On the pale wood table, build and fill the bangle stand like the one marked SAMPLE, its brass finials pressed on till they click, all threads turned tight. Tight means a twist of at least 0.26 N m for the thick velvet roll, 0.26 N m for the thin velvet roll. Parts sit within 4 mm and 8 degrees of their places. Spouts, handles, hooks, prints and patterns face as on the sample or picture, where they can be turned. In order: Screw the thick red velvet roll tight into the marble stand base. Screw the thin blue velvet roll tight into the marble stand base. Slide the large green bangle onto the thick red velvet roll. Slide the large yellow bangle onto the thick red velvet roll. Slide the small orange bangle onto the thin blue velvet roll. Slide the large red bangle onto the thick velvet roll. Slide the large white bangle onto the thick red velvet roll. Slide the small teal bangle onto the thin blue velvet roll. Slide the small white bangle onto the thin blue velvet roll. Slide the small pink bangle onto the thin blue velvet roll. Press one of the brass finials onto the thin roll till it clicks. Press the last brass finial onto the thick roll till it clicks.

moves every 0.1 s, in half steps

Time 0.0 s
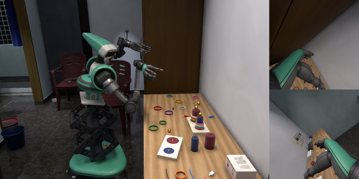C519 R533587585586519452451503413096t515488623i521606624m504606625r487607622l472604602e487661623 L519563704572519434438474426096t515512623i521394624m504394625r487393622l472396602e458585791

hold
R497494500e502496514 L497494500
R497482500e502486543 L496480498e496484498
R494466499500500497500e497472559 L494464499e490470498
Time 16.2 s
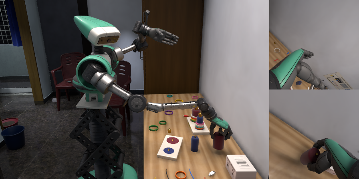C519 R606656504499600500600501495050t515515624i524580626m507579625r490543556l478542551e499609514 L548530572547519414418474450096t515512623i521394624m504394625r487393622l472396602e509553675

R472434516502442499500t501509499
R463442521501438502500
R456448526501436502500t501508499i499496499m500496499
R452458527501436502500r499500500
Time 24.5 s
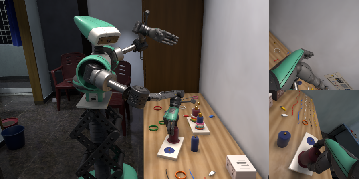C519 R550661531501600499447500415050t516514624i524580625m506579625r490543556l478542551e500595502 L548530573547519414418474449096t515512623i521394624m504394625r487393622l472396602e509553675

R497500497
R499500498500502500500
R499500498
hold
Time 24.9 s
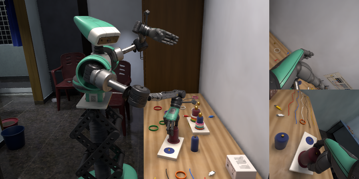C519 R550661530501600499443500418050t516514624i524580625m506579625r490543556l478542551e500594502 L548530572547519414418474449096t515512623i521394624m504394625r487393622l472396602e509553675

Rt500505500i500498500m500498500
R499498498t499500500i500499500m500499500e503492500
Rt500499500i500501500m500501500e506484501
R500498500t500499500i500502500m500502500
Rt500499500i500503500m500503500
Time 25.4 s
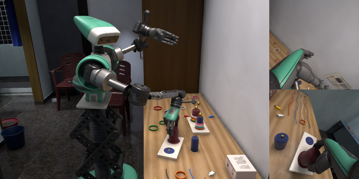C519 R550661530501600499443500418053t515512624i524581626m506579625r490543556l478542551e501592502 L548530572547519414418474449096t515512623i521394624m504394625r487393622l472396602e509553675

Rt500498500i500504500m500503500
R500498500500484500500t500492500i500508500m500509500r500499502l500499503
R500498500500458500500r500498506
R500500500500430500500r500499505l501498506e491476474
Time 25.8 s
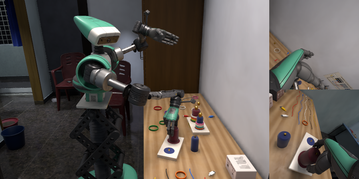C519 R550661530501600499455499411067t515506624i524588626m506587625r490541558l478541553e500592501 L548530572547519414418474449096t515512623i521394624m504394625r487393622l472396602e509553675

R499500498500408500500l500499503
R499498498500396500500r500500502l500500503
R497498500498394501500r500500502l500500502e465468446
R498500501498394501500
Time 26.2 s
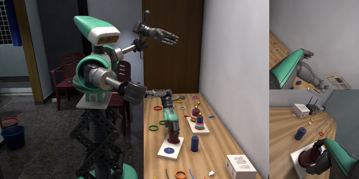C519 R550661530502600499525499403071t515504624i524590626m506589625r490541563l478540557e495585491 L548530572547519414418474450096t515512623i521394624m504394625r487393622l472396602e509553675

R500500500501394502500r500500502
R499500498501392502500r500500502l501500501
R499500498500392500500
R500500500500394500500
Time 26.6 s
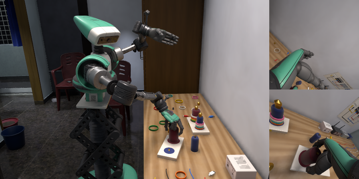C519 R550661530501600499586499449071t515504624i524590626m506589625r490541565l479540559e483581478 L548530572547519414418474450096t515512623i521394624m504394625r487393622l472396602e509553676

R502500499500394500500r500499501l500499501e429480452
R500500497503398500500
R500500497503410500500
R502498499503418500500e485472492
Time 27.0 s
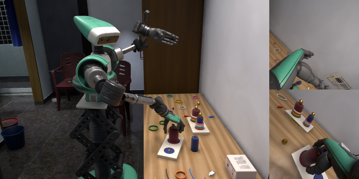C519 R549661530501600499598499520071t515504624i524590626m506589625r490540566l478539559e471577471 L548530572547519414418474449096t515512623i521394624m504394625r487393622l472396602e509553675

R503498497503430500500
R505496496502442499500
R503498497500448500500
R503500497500448500500e509506505
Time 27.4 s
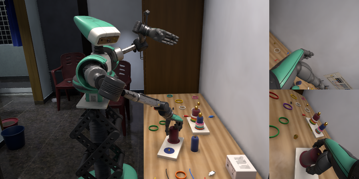C519 R549661530501600500579499561071t515504624i524590626m506589625r490540566l478539560e472572471 L548530572547519414418474449096t515512623i521394624m504394625r487393622l472396602e509553675

R503500500500442500500e505530503
R500500500500436500500e507542505
R498500501500432500500e513546510
R498498501500424500500
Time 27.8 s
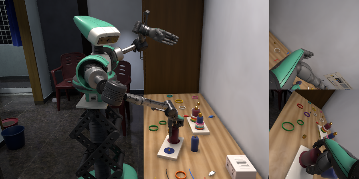C519 R550661530501600500545500589071t515504624i524590626m506589625r490540566l478539560e474579472 L548530572547519414418474449096t515512623i521394624m504394625r487393622l472396602e509553675

R498498501500408500500
R501498502500396500500
R501500502501392502500e578518562
R501500502500390500500
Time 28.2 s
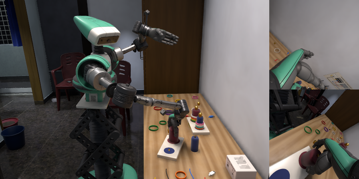C519 R550661530500600500476500597071t515504624i524590626m506589625r490540566l478539560e486584481 L548530572547519414418474449096t515512623i521394624m504394625r487393622l472396602e509553675

R501498502499390498500
R500500500497392500500e567502577
R500500500497392500500e561490577
R502500499497392500500
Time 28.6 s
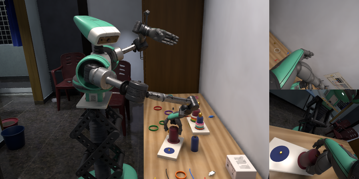C519 R549661531501600502414500552071t515504624i524590626m506589625r490540566l478539560e499585496 L548530572547519414418474449096t515512623i521394624m504394625r487393622l472396602e509553675

R500498497496392498500e540486558
R502498496496400498500
R502498496496414498500
R502500499497440500500
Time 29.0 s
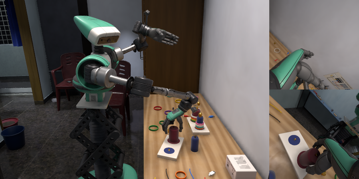C519 R549661531500600502401501483071t515504624i524590626m506589625r490540566l478539560e505583505 L548530572547519414418474449096t515512623i521394624m504394625r487393622l472396602e509553675

R502500499497470500500
hold
hold
hold
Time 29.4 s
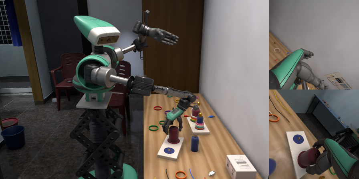C519 R550661531500600500404500470071t515504624i524590626m506589625r490540566l478539560e506582506 L548530572547519414418474449096t515512623i521394624m504394625r487393622l472396602e509553675

R503494497t500506500i500495500m500494500
R507492496t500512500i500490500m500489500
R507494496t500507500i500494500m500493500
Rt500506500
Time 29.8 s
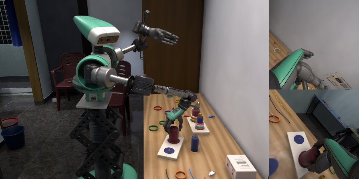C519 R551660530500600500404500471055t516513624i524582626m506582625r490540566l478539560e506582507 L548530572547519414418474449096t515512623i521394624m504394625r487393622l472396602e509553675

Rt500512499i499495500m500495499r500500497l501501498
R500500500500504500500t501519497i499491499m500491498l501501497
R500500500500528500500t501519497i499491499m500490498r500500497
R500500500500556500500t501520496i499488498m500487497r500500497l501500498e495504491
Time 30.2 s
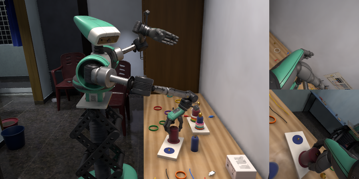C519 R551660530500600500401500484050t515517624i524581625m506581625r490540563l479540557e506583507 L548530572547519414418474449096t515512623i521394624m504394625r487393622l472396602e509553675

R499500498500582500500l501500498
R500500500500598500500t501518497i499490499m500488498r500500497l500500498
R500500500502604499500t501517497i499491499m500489498l500500498e468506446
R500500500502606499500t501515498i499492500m500490499r500501497l500500498
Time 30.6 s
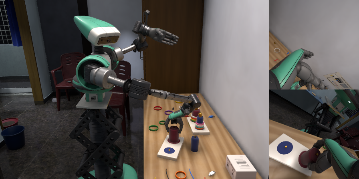C519 R551660530501600500414501551049t515516624i524580625m506580625r490540560l479540554e502584499 L548530572547519414418474450096t515512623i521394624m504394625r487393622l472396602e509553675

R499500498500606500500t501514498i499493500m500491499l500501498
R499500498500606500500t501513499m500492499r500501497l500501498e436494423
R500500500502606499500t501511498i499494499r500501498l500501498
R500502500502606499500t501510499i499495499m500493499
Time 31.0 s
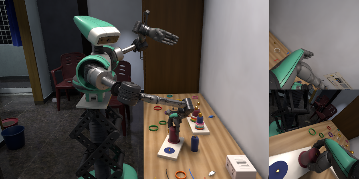C519 R551660530501600500475500597050t516515624i524580626m506580625r490541557l478541552e489583484 L548530572547519414418474450096t515512623i521394624m504394625r487393622l472396602e509553676

R499502498502606499500t500509499m500494499r500501499l500501499e425482438
R499502498502604499500i499496500r500501499
R499502498502592499500t500510499
R499502498499580498500t501511499i499495500r500501499e461472475
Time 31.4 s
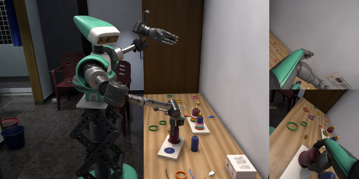C519 R551660530501600500544500590050t515515624i524580626m506580625r490542556l478542551e475580473 L548530572547519414418474450096t515512623i521394624m504394625r487393622l472396602e509553676

R500502497499572498500t501512499m500493499
R499502498500564500500
R499502498501558502500e493476495
R498502501501556502500t500510499
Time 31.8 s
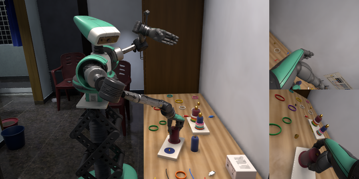C519 R551660530501600500579499562050t516516625i524580626m506580626r490543556l478542551e471574471 L548530572547519414418474449096t515512623i521394624m504394625r487393622l472396602e509553676

R498502501500556500500
R497502500500564500500
R499502498500570500500t502510499m500493499
R500502500500578500500t502509499
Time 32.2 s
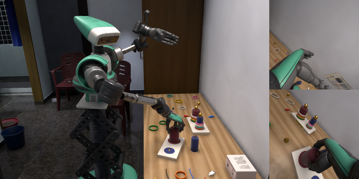C519 R551660530501600500598499520050t515515625i524580626m506581626r490543556l478542551e470576470 L548530572547519414418474449096t515512623i521394624m504394625r487393622l472396602e509553675

R500502500500592500500e539516522
R500502500499604498500
R502502499497608500500
R500502500498608501500t501511499
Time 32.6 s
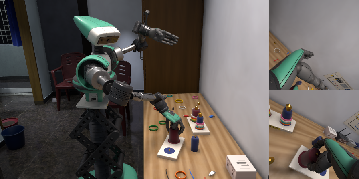C519 R551660530502600500586499449050t516515625i524580626m506580626r490543556l478542551e480580476 L548530572547519414418474449096t515512623i521394624m504394625r487393622l472396602e509553675

R500502500498608501500e574522561
R500502500498608501500
R500502500498608501500
R498502501500608503500
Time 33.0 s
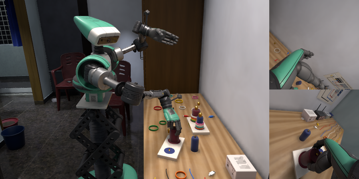C519 R551660530502600500526499403050t516514625i524580626m506580626r490543556l478542551e493586489 L548530572547519414418474449096t515512623i521394624m504394625r487393622l472396602e509553675

R496502501500608503500e540530560
R496502501500604503500t501510499i500497500m500495499
R497502503500590503500
R497502503500568503500
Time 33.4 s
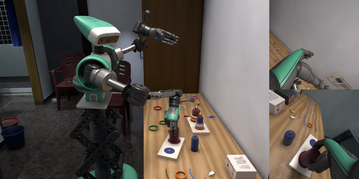C519 R551661530501600499458500409050t516515625i524580626m506580626r490543556l478542551e500592499 L548530572547519414418474449096t515512623i521394624m504394625r487393622l472396602e509553675

R496502501501536502500
R496502501501512502500
hold
Rt499511499i499496499
Rt500507499i499497499m500497499
R498500501t500502500i500499500m500499500
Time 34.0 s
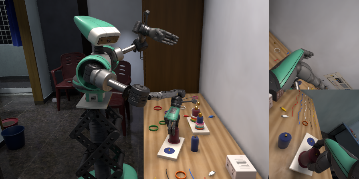C519 R551661530501600500449500414051t516514624i524580625m506580625r490543556l478542551e500593501 L548530572547519414418474449096t515512623i521394624m504394625r487393622l472396602e509553675

R498498501t500499500i500501500m500501500
Rt500498500i500502500m500501500
Rt500498500i500502500m500502500
Rt500497500i500503500m500503500
R500498500500492500500t500494500i500506500m500507500r500499502l500499501
R500498500500466500500t499492500i500507500m500507500r500498506l500500503e496486485
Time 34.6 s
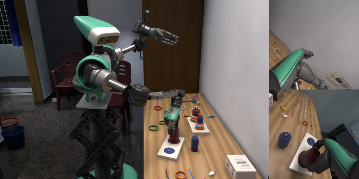C519 R551660530500600500451500413059t516510625i524584625m506584626r490543556l478542551e500593501 L548530572547519414418474449096t515512623i521394624m504394625r487393622l472396602e509553675

R500500497500436500500r500499504l500499503
R499500498500412500500i499502500r500497504l501498506
R499498498500396500500r500499505e471468449
R500498500500390500500l500500503
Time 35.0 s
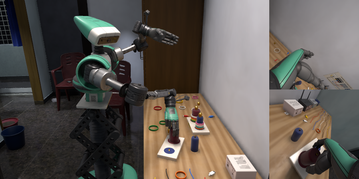C519 R551660530501600500508500400070t516504625i524589625m506589625r490539562l478539557e496588493 L548530572547519414418474450096t515512623i521394624m504394625r487393622l472396602e509553675

R500498500500390500500l500500502
R497502500500390500500r500500502e443470435
R499500498500390500500
R499500498500390500500r500500501l501500501
